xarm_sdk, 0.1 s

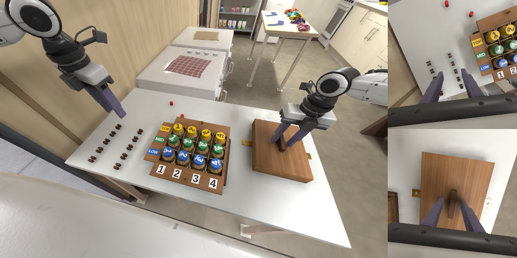R 516 -242 61, 0 1 -100, -1 -100 -1, 50. L 395 363 189, 10 -2 -99, -21 -98 0, 51. Base. Head 15 51. Camera 144 19 501, 61 16 -78, 26 -97 0
right.set_servo_cartesian([515.9, -242.1, 60.8, -179.7, 0.2, -0.5])
right.set_gripper_position(332)
left.set_servo_cartesian([394.9, 363.2, 188.5, -180.0, -6.1, -12.0])
left.set_gripper_position(338)
base.move(0.0, 0.0, 0.0)
head.move(14.9, 51.1)

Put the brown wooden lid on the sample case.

right.set_servo_cartesian([515.4, -242.1, 58.1, -179.7, 0.1, -0.5])
left.set_servo_cartesian([394.9, 363.3, 188.7, -180.0, -6.2, -12.0])
base.move(-0.2, 0.1, 0.0)
head.move(14.8, 51.1)
